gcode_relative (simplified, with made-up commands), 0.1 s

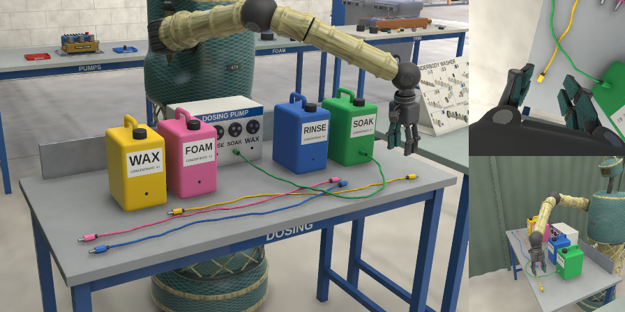R 878 220 126, -1 12 -99, -100 -2 1, 56. Base. Camera 2029 -1114 719, -80 49 -35, 52 85 1

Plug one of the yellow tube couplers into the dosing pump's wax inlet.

G91 G1 X0.5 Y6.3 Z-15.2 A0.4 B0.1 C-2.9 S56.2
